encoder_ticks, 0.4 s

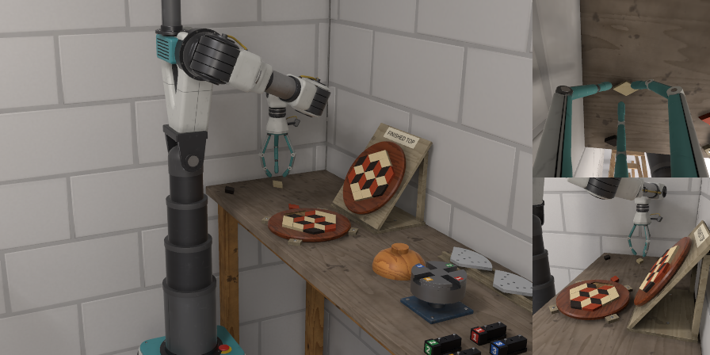R joints 67 -13 -88 60 -114 85 6, 423 269 845, 0 0 -100, -38 -92 0, 43, tips 0 -28 199, 25 14 199, -24 14 199. Torso joints 439. Base. Camera -618 -1912 1596, 40 87 -30, 91 -42 0
2807,1896,1044,2730,754,3011,2122,43,0,-28,199,25,14,199,-24,14,199,439,0,0,2048

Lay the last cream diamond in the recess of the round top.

2784,1892,1028,2701,742,2982,2106,43,0,-28,199,24,14,199,-24,14,199,439,0,0,2048
